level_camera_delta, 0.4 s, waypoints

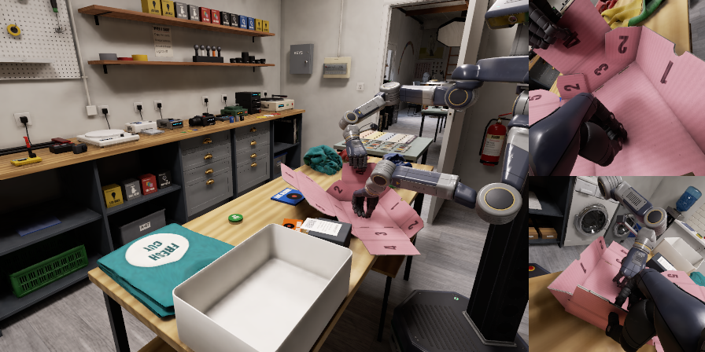R 407 403 1185, 14 99 -7, -3 -7 -100, 0, tips 18 31 110, 20 45 105, 7 45 63, -10 45 58, -22 42 51. L 388 521 1026, -2 100 1, 6 1 -100, 0, tips 11 -38 120, 21 -42 123, 3 -46 123, -12 -51 122, -27 -53 110. Base. Camera 1336, 0 33 94, 100 1 0

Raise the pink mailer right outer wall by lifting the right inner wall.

R499499500500501501505t500495500i499504502m500500500r500500500l500500500 L504512500499501498501t500499500i502493503m498492506r500500500l500500500 B500500500
